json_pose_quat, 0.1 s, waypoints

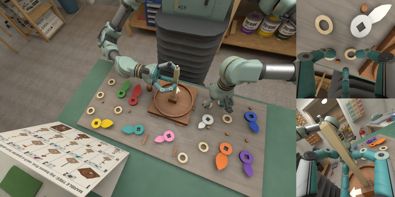R 400 37 192, -1 100 0, 50 0 -86, 34, tips 0 -25 133, 21 12 133, -21 13 133. L 365 208 49, 0 0 -100, 82 -58 0, 52, tips 0 34 136, 30 -17 136, -30 -17 135. Base. Camera 734 94 684, -40 -25 -88, -37 92 -10
{"right": {"position": [0.400, 0.037, 0.192], "rotation": [0.684, -0.682, -0.186, -0.182], "gripper": 0.034, "thumb": [0.000, -0.025, 0.133], "index": [0.021, 0.012, 0.133], "middle": [-0.021, 0.013, 0.133]}, "left": {"position": [0.365, 0.208, 0.049], "rotation": [0.002, 0.888, 0.460, 0.000], "gripper": 0.052, "thumb": [0.000, 0.034, 0.136], "index": [0.030, -0.017, 0.136], "middle": [-0.030, -0.017, 0.135]}, "base": [0.000, 0.000, 0.000]}

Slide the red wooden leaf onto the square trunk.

{"right": {"rotation": [0.681, -0.686, -0.185, -0.178], "gripper": 0.033, "thumb": [0.000, -0.024, 0.133], "index": [0.021, 0.013, 0.133]}, "left": {"rotation": [0.002, 0.889, 0.458, 0.000], "index": [0.029, -0.017, 0.136]}, "base": [0.000, -0.001, -0.001]}
